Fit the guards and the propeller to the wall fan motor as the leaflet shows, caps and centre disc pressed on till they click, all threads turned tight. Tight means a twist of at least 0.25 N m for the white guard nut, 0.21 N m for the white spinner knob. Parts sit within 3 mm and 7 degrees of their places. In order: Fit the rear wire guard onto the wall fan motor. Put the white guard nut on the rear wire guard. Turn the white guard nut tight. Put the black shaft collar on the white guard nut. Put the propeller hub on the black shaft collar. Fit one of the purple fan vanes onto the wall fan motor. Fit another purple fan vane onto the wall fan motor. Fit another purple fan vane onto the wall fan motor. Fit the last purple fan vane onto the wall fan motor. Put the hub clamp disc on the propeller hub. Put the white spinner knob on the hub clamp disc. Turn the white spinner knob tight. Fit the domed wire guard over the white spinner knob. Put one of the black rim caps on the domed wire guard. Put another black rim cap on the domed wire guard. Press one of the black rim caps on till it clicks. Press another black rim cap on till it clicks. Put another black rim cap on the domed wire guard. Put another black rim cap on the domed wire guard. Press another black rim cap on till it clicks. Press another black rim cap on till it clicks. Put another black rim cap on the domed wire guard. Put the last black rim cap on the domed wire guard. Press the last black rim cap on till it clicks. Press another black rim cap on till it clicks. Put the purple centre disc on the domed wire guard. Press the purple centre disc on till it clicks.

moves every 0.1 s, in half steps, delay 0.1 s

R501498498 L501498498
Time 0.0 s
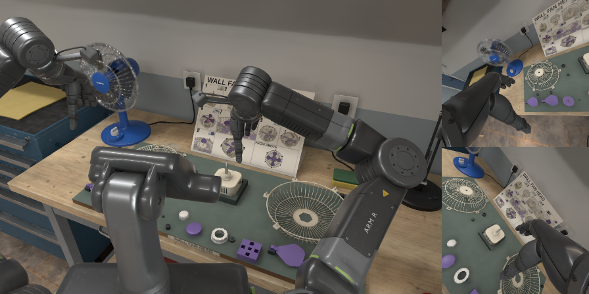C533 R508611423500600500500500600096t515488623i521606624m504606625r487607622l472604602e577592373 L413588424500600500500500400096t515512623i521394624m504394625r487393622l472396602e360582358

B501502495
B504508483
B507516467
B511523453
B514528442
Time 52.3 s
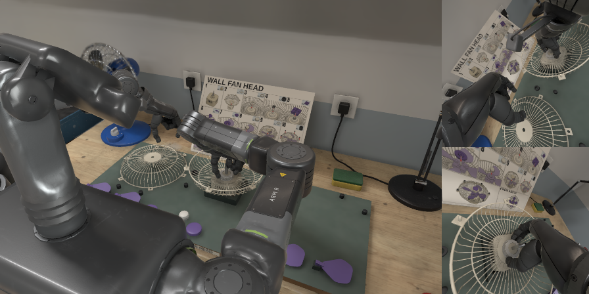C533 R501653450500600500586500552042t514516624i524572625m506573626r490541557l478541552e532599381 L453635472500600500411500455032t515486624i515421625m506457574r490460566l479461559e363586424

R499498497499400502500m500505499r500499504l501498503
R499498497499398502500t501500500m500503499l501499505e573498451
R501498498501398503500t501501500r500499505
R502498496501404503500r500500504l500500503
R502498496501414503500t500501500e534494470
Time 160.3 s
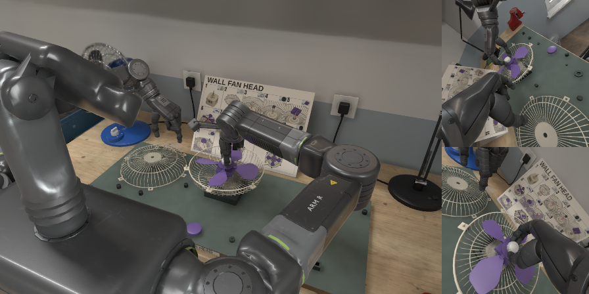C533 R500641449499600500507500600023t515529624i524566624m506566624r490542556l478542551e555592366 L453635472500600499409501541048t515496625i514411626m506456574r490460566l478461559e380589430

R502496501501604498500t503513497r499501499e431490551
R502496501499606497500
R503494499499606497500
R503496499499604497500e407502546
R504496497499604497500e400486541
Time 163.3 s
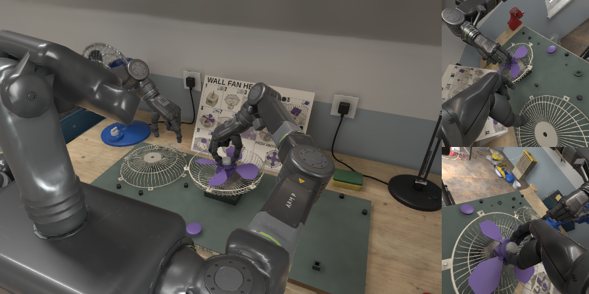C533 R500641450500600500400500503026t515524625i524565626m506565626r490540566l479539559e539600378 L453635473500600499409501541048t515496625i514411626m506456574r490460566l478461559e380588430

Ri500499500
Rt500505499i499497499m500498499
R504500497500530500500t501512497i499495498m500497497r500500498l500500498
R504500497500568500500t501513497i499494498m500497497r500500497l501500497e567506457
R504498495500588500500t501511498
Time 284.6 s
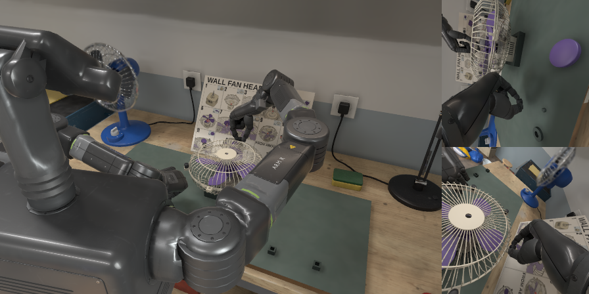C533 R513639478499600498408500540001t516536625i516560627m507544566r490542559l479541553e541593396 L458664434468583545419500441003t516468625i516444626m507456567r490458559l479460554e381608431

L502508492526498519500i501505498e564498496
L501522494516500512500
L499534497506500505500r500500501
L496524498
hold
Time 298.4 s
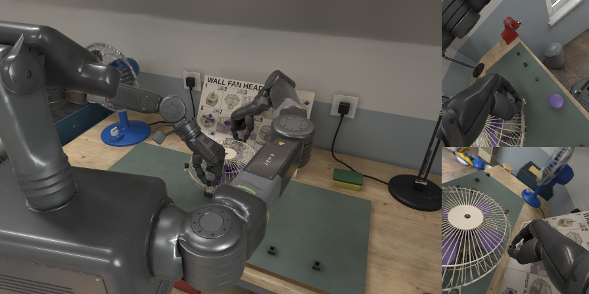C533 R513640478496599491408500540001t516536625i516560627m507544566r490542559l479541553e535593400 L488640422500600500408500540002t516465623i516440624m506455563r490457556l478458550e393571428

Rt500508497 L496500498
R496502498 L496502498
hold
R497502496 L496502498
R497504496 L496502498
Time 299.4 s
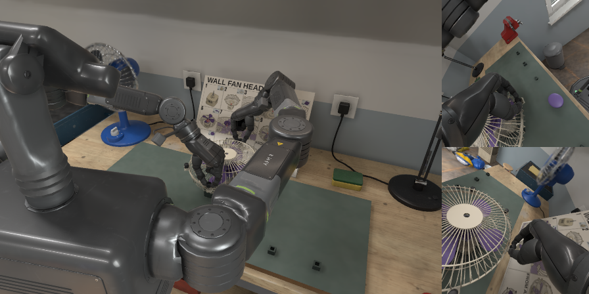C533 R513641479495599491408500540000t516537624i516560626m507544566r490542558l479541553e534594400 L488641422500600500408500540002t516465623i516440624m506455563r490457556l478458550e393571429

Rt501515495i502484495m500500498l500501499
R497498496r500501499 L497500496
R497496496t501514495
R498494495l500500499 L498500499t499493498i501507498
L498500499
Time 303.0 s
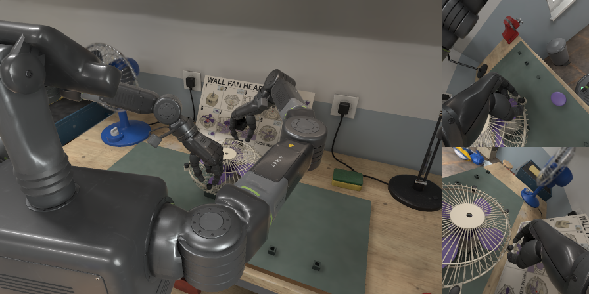C533 R515638477499600498408500540013t515527624i515567626m506544573r490540566l478539560e543592394 L486638422504599510408500540012t515472624i515434626m507457574r490461565l479461559e388565427

R506502496503500499500m500500501 L488504506r500499501e493502501
R498506499 L496506503e504506502
R498506499 L498504499
R499508497 L497508496i500499500
R499512497 L496514498
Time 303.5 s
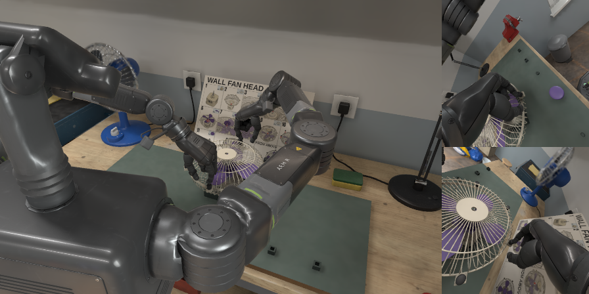C533 R517639477500600500408499540013t515527624i515566626m506544574r490540566l478539560e544593393 L484639424506599511408501540012t515472625i515435625m507457574r490460566l479461560e386566427

R501516498 L496516500
R502518501 L496516503
L496518503i500498500
R504516500 L496518505i500497501
R502516501i500502500 L496516503i499497501
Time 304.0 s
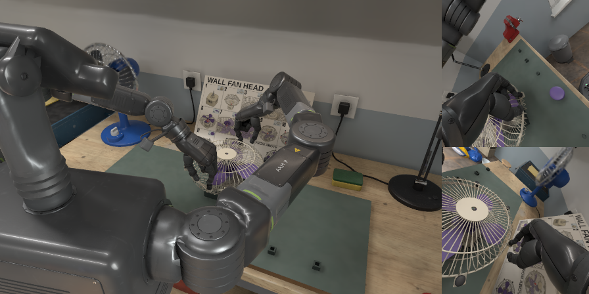C533 R517639477499600501408498540012t515527624i515565625m506544574r490540566l478539560e544594394 L484639424507599511408502540012t515472625i515435625m507457574r490460566l479461560e386567428

R499516502i499502500 L500516500i499497501
R498516499 L499516497i499496501
R500516496i499504501 L496516498
R503516493i499505502 L493516497i499494502
R503516493i499505502 L490516497i499494502
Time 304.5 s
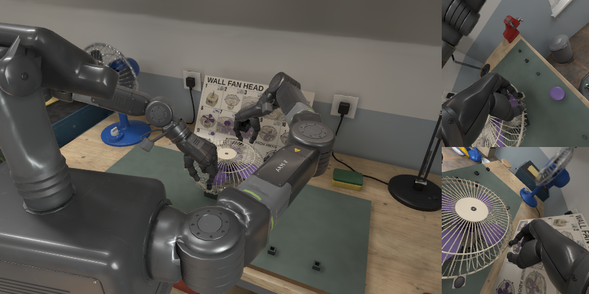C533 R517639477499600501408498540012t515527624i515564624m506544574r490540566l478539560e544594394 L484639424507599511408502540011t515472625i515436624m507457574r490460566l479461560e386567427

R504516495i499505502 L491516500i499494502
R504514497 L495514502i500494502
R503504499 L497504501i500495501
R497492501i500504501e495486502 L503492499
R480490506499500502500 L518492491498500499500
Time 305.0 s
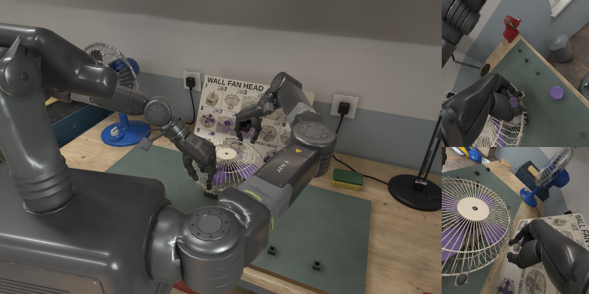C533 R518639476499600501408499540013t515527624i515567626m506544574r490540566l478539560e544594393 L483639424506599511408502540013t515473625i515433626m507457574r490460566l479461560e386567428

R464496509504500506500t500501500i500498500 L529496481496500494500t500498500i500503500
R472512502t500502500i500496499 L518512482498500495500t500499500i500505499
R487518498502500501500i500496499 L504520491
R496516498 L497518496
R498510499i500499500 L496510498i500501500
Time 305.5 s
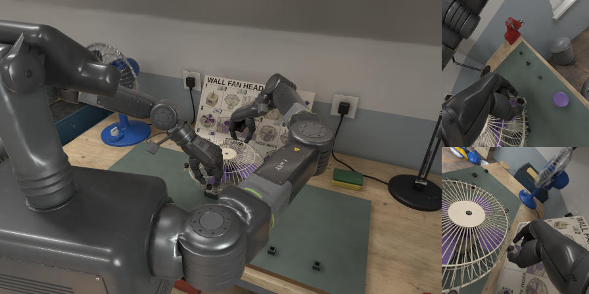C533 R513641478496600502408496540011t515529624i515566626m506544574r490540566l478539560e543594394 L488641421509599509408504540011t515471625i515434626m507457574r490460566l479461560e389568428

hold
hold
Rt499502500i500497500 Lt500497500i500503500
Rt499505500i500494500 Lt500495500i501506500
Rt500505500 Lt500495500
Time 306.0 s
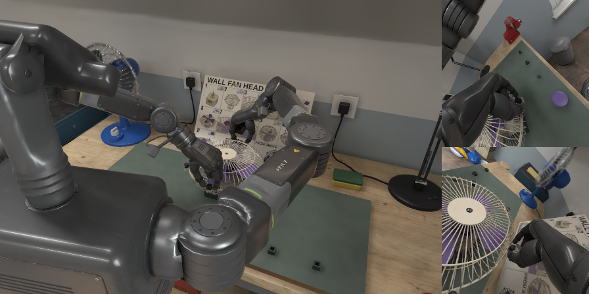C533 R513642478496600502408496540008t515531624i515563626m506544574r490540566l478539560e543595394 L488642421509599509408504540008t515469625i515437626m507457574r490460566l479461560e389569428

Rt500505500i501494500 Lt500495500i501506500
Rt500505500i501494500 Lt500495500i500501500
Rt500502499i500496499 Lt500499500i500502500
Rt501506498i501493497m500500498r500500499l501500498 Lt500496498i500506498m500500499l500500499
Rt501511496i502489495m500500497r500500497l501500497 Lt500492497i501511496m500500497r500500497l500500498
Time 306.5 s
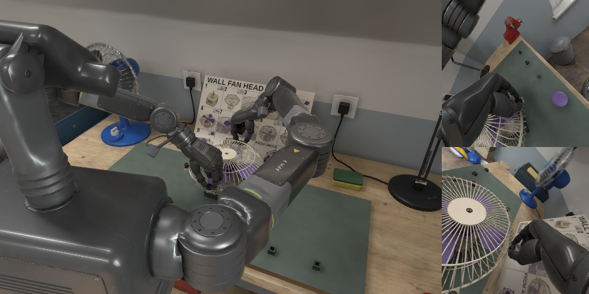C533 R513642478496600502408496540003t515533625i516559626m506544574r490540566l478539560e543595394 L488642421509599509408504540003t515466625i516439626m507457574r490460566l479461560e389569428

Rt501512496i502489496 Lt501489496i502514495l501500497
R497494496t501512496i502489496m500500497r500500497l501500497 L498496499m500500497
R497492496m500500497r500500497 L496494498i502511496m500500497r500500497l501499497
R496490498i502488496m500500497l501500498 L496492498m500500497
R496490498m500500497r500500497l500500498 L496492498m500500497r500500497l500500498
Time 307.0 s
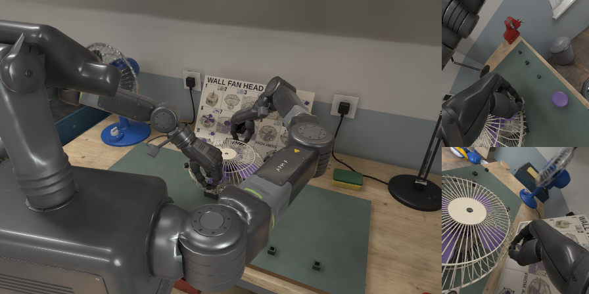C533 R513642478496600502408496540002t515535624i516558625m506544570r490540561l479539556e543595394 L488642421509599509408504540002t516465624i516441625m507456570r491460562l480461556e389569428

L498492499m500500497r500500497l500500498
Rm500500497r500501497l500500498
Lm500500497r499499497l500499498
Rm500500497r500501498l500501498
Rt501509497i501491497 Lt500492497i501508497
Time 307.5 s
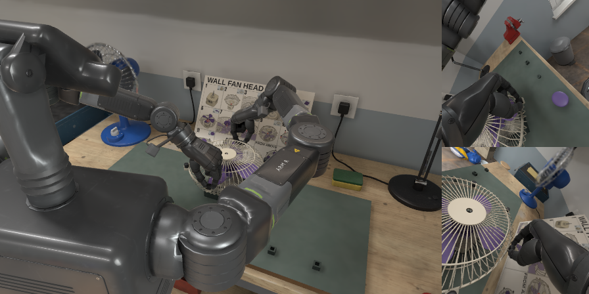C533 R513642478496600502408496540002t515534624i516558625m506544565r490541558l479540552e543595394 L488642422509599509408504540002t516465624i516441625m507456565r490459557l479460553e389569428

Rt500503499i500497499m500500501r500500501l500500501 Lt500497499i500503499m500500501r500500501
R497494496t500499500i500501500 L497496496t500501500i500499500r501501501l500501501
Rt500499500 Lt500501500i500499500
R497496496t500498500i500502500 L496496498t500502500i500498500
R496486498t500498500i500502500 L496486498t500502500i500498500e499494497
R498476499t500495500i499506500m500500501r500500501l500500501 L496476498t500505500i499494500m500500502r500500501l501500501e498488495
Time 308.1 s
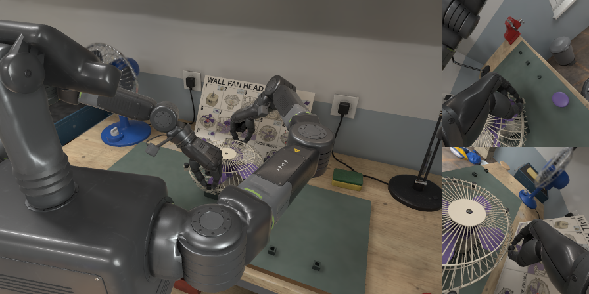C533 R513641478496600502408496540005t515532624i516560626m506544566r490540559l479539554e543595394 L488641421509599510408504540005t516468624i516440625m507456566r491460558l478461553e389569428

R497472496m500500502r500500502l500500503 L496472498m500500504r500500502l500500503e495488496
R497474496r500498503l500500504 L496474498m500500505r499499505e496494498
R499482497m500500502r500498503 L496484498m499500505r499500504l500500503e498496499
Ri500501500m500500502r500500502l501499502 Lm499501503l500500504
Rm500500502r500500502l501500502 Lt499500500m500500502r500500502l500500502
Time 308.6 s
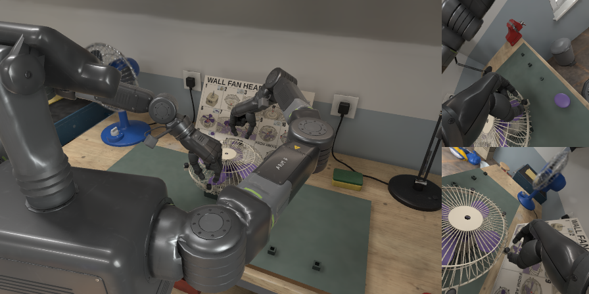C533 R513635478496600502408496540013t515527624i515566626m507544569r490539562l478539557e543592394 L488636422509599509408504540013t516472624i515434625m507456571r490460563l478461556e388566427

Rm500500502 Lm500500502r500500502l500500502
Rm500500502r500500502 Lr500500502
Rm500500502l500500501 Lr500500502l501500501
Rm500500502 L497498496t500501500i500498500m500500501
Rm500500502r500501501 Lt500510502i500488502m499499512
R496498498 Lt500523502i502476502m498487534
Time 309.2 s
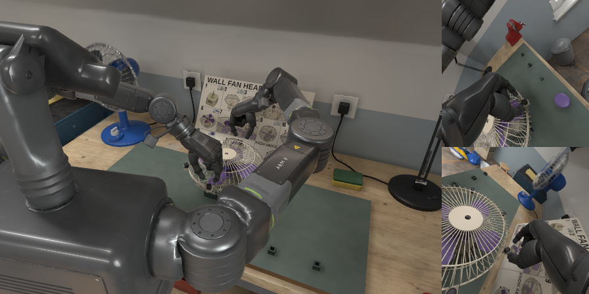C533 R513636478496600502408496540013t515527624i515566626m507544572r491539565l479539560e543592394 L488636421509599509408504540013t515472624i515433626m506457574r490460566l479461560e388566427

Rm500500502 Lt500533499i506468499m499457547
Lt500530497i506475497m500445538
Li507484497m502451517
Lm502473502
Lm501488499
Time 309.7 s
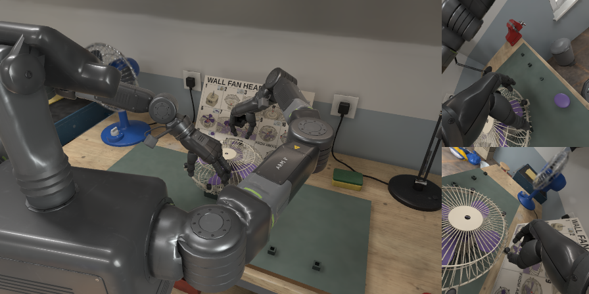C533 R513636478496600502408496540013t515527624i515566626m507544575r491540566l479539560e543592394 L488636421509599509408504540094t515510624i522397625m505405626r490460566l479461560e388566427

hold
Lt500497501m500501500
L490502489t500490501i500506501m500507500
L480508473497496501500t500489501i500511501m500512500
L471522455496490505500t500488500i500512500m500512500
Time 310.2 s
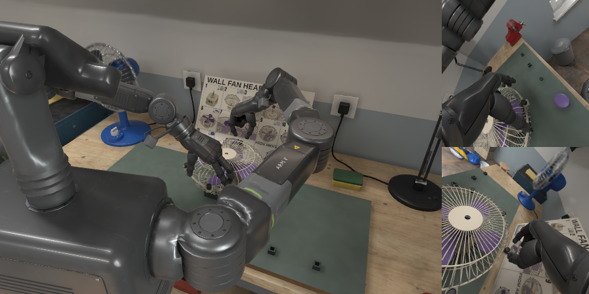C533 R513636478496600502408496540013t515527624i515566626m507544575r491540566l479539560e543592394 L487637420509599509408504539092t515505625i524398625m506398625r490460566l479461560e387564426

L462540441492486507500t500489500i500511500m500512500e507458481
L463558444490484506500t500488500i500512500m500512500
L470570457489484508500t500493500i500506500m500510500
L480566473492488507500t500495500i500505500m500505500
L489552486496492505500i500501500m500501500
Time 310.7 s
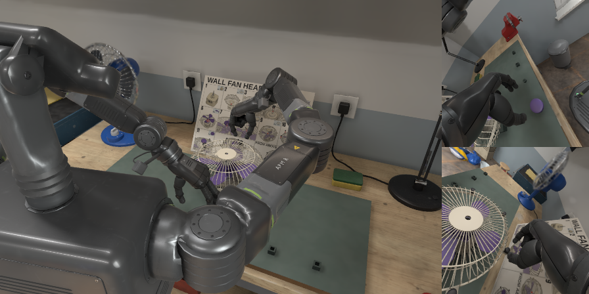C533 R513636478496600502408496540013t515527624i515566626m507544575r491540566l479539560e543592394 L479649408502600502404501527060t515490624i524415625m506415625r490460566l479461560e392557423

L494532495497494501500t501493500i500503500m500502500r500500499l500500499
Lt501500500i500501500m500501500r500499500l500500499
R497496496500500500500 Lt500496500i500504500m500504500r500500499
R497496496 Lt500503500i500501500m500501500r500500501l500500501
Lm500499500l500500501
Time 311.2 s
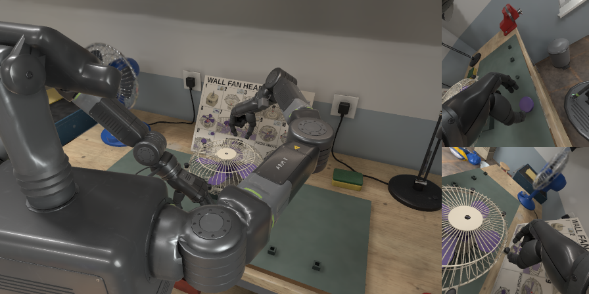C533 R513636478496600502408496540013t515527624i515566626m507544575r491540566l479539560e543592394 L478657406500600500403500523054t515486624i524417625m506418625r490460566l479461559e397556422

L498508499m500498500
L498522499t500501500m500499500
L497534501
L497538501
L496536498502502501500
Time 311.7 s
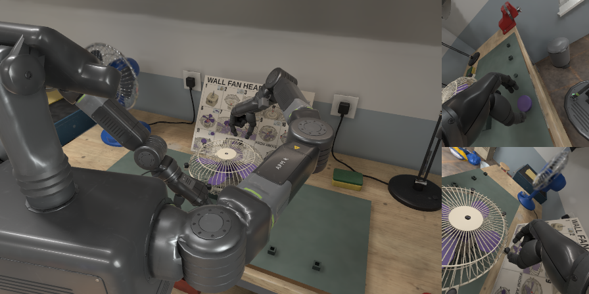C533 R513636478496600502408496540013t515527624i515566626m507544575r491540566l479539560e543592394 L478661406500600500403500523055t515488624i524418625m506418625r490460566l479461560e400558422

L497530496
L498518499
L498506499
hold
Lt500499500i500501500
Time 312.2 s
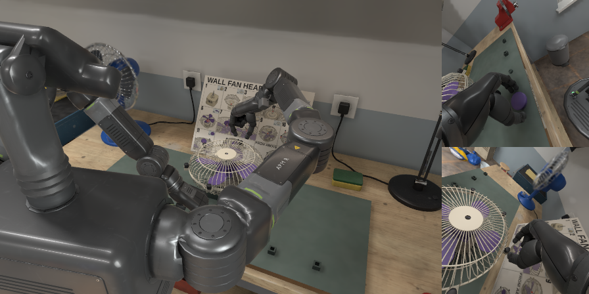C533 R513636478496600502408496540013t515527624i515566626m507544575r491540566l479539560e543592394 L478668407500600501403500524055t515488624i524418625m506418625r490460566l479461560e405561422

Lt500495500i500505500m500505500
hold
Lt500495500i500505500m500505500
Lt500496500i500505500m500505500
Lt500496500i500505500m500505500
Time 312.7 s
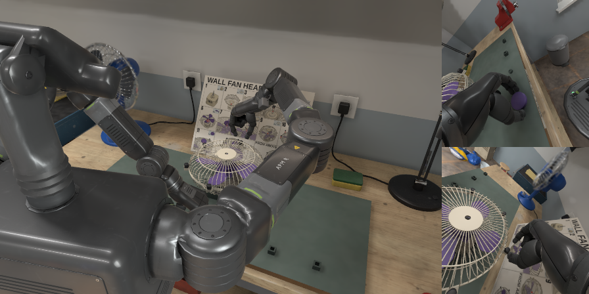C533 R513636478496600502408496540013t515527624i515566626m507544575r491540566l479539560e543592394 L477668407500600501403500524045t515483625i524424625m506423625r490460566l479461560e405561422

Lt500496500i500505500m500505500
Lt500501500i499500500m500505500
Lt500499500i500501500m500501500
Lt500493499i500503499m500502499r500500499l500500499
Lt501488498i500505499m500503499r500500497l501500497
Lt501490498m500503499
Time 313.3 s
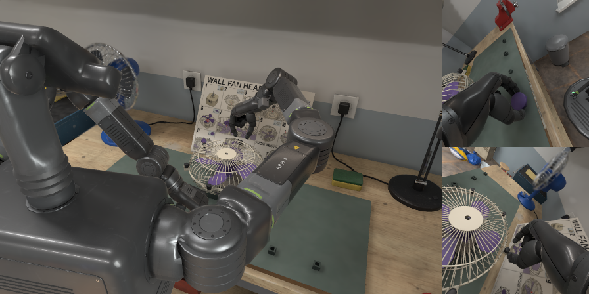C533 R513636478496600502408496540013t515527624i515566626m507544575r491540566l479539560e543592394 L477668407500600501403500524040t515482625i524427625m506428626r490460566l478461560e405561422

Lm500504499r500500497
Li499505500r500500497l501500497
Lr500500497
Lt500491499i499506499m500505499r500500497
L497488496r500500497l500500498
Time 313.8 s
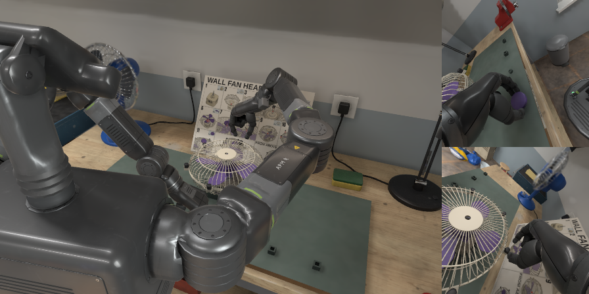C533 R513636478496600502408496540013t515527624i515566626m507544575r491540566l479539560e543592394 L477668407500600501403500524038t515481624i524427626m506428625r490460561l479461555e405561422

L496468494t501490499l500500498
L494444490r500499497l500500498
L491422487t501489498l500499498
L499408497
L510404520t501488498m500505498r499499499
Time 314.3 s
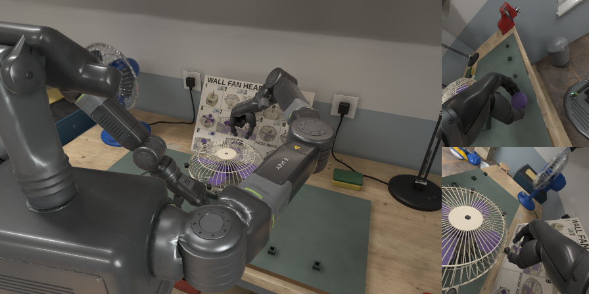C533 R513636478496600502408496540013t515527624i515566626m507544575r491540566l479539560e543592394 L477657405500600501403500524038t515481624i524428625m506428625r491459558l479460552e398555421

L522412546t501488498i499506499l500499499e450528520
L533424565r499499499e478532518
R498498499 L541438575r500498499
L545448582
L546456584
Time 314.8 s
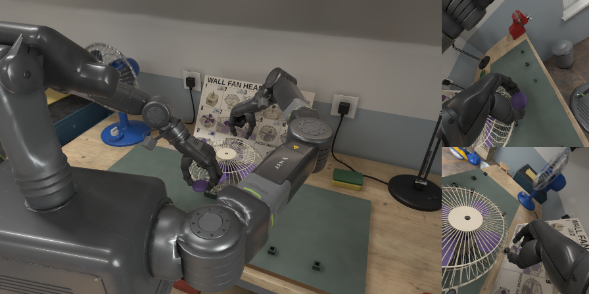C533 R513636478496600502408496540013t515527624i515566626m507544575r491540566l479539560e543592394 L484635419500600501403500524038t515481624i524428625m506428625r490458556l478459551e388561425

L547466587e548530506
L547474587e561532503
L545482586e564540500
L537498571
L525514545
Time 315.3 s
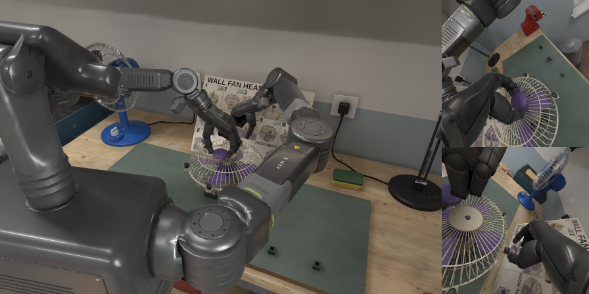C533 R513636478496600502408496540013t515527624i515566626m507544575r491540566l479539560e543592394 L497627443499600500403499524038t515481624i524428625m506428625r490457556l478459551e401571427

L509516522
L501506507503498499500
hold
hold
L496498498
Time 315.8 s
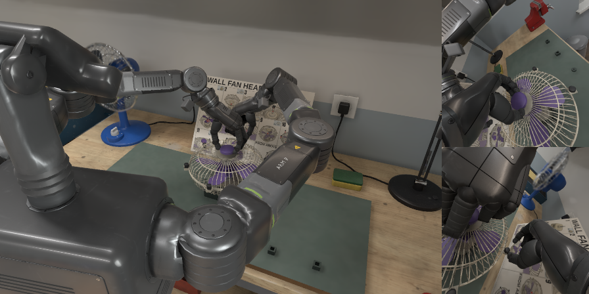C533 R513636478496600502408496540013t515527624i515566626m507544575r491540566l479539560e543592394 L501630449500600501403499523038t515481624i524428625m506428625r490457556l478459551e407576427

L496500500e501510503
L495502502e498516504
L493506501e499522506
L494510499e500520504
L496508498e504512502
